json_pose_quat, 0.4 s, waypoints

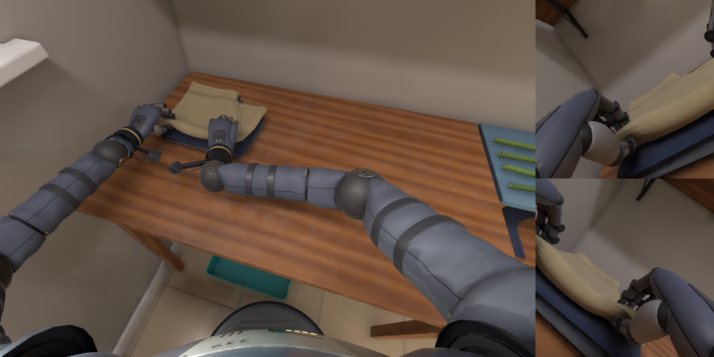R 643 132 68, 69 1 -73, 73 1 69, 13, tips 15 33 124, 21 61 125, 4 61 125, -12 61 122, -28 62 109. L 696 302 67, 65 -20 -73, -70 22 -68, 14, tips 15 -32 124, 21 -61 126, 4 -62 125, -13 -62 122, -27 -61 109. Base. Camera 122 0 577, 57 -1 -82, -1 -100 0
{"right": {"position": [0.643, 0.132, 0.068], "rotation": [0.259, 0.653, 0.661, 0.263], "gripper": 0.013, "thumb": [0.015, 0.033, 0.124], "index": [0.021, 0.061, 0.125], "middle": [0.004, 0.061, 0.125], "ring": [-0.012, 0.061, 0.122], "little": [-0.028, 0.062, 0.109]}, "left": {"position": [0.696, 0.302, 0.067], "rotation": [0.217, -0.550, 0.751, -0.294], "gripper": 0.014, "thumb": [0.015, -0.032, 0.124], "index": [0.021, -0.061, 0.126], "middle": [0.004, -0.062, 0.125], "ring": [-0.013, -0.062, 0.122], "little": [-0.027, -0.061, 0.109]}, "base": [0.000, 0.000, 0.000]}

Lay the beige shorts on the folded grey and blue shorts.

{"right": {"position": [0.642, 0.134, 0.072], "rotation": [0.259, 0.652, 0.662, 0.264], "gripper": 0.031, "thumb": [0.015, 0.023, 0.124], "index": [0.021, 0.070, 0.125], "middle": [0.004, 0.070, 0.125], "ring": [-0.012, 0.071, 0.121], "little": [-0.028, 0.073, 0.109]}, "left": {"position": [0.695, 0.302, 0.072], "gripper": 0.030, "thumb": [0.015, -0.022, 0.125], "index": [0.021, -0.071, 0.125], "middle": [0.004, -0.070, 0.125], "ring": [-0.013, -0.071, 0.122], "little": [-0.028, -0.073, 0.109]}}
